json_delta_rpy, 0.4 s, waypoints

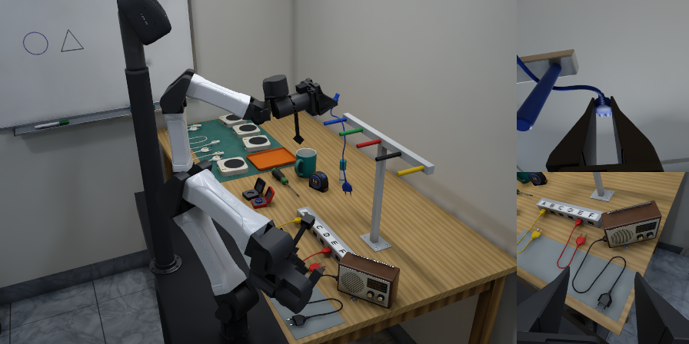R 246 -296 1005, 62 51 -60, 45 -85 -27, 75. L 544 191 1172, 99 8 15, -8 100 4, 18. Camera -144 -1137 1729, 28 84 -47, 94 -33 -3

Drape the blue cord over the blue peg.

{"right": {"position": {"x": -0.1, "y": -0.1, "z": 0.0}}, "left": {"position": {"x": -14.4, "y": 2.6, "z": -36.0}, "rotation": {"roll": -3.8, "pitch": -2.0, "yaw": -0.8}, "grip": 0.11}}
